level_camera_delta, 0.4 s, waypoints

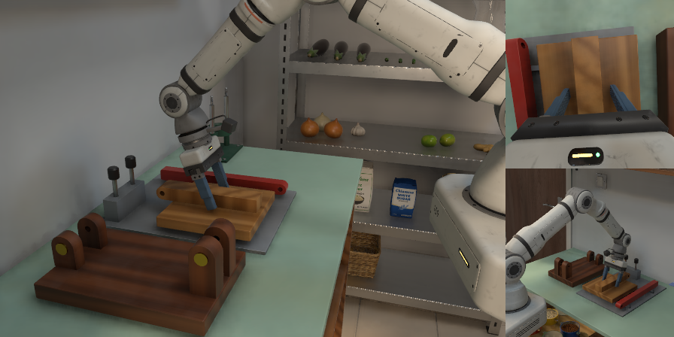R -72 430 922, 33 94 -9, -29 0 -96, 76. Base. Camera 489, 0 37 93, 100 -1 0

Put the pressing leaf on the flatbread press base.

R500499500500500500456 B500500500
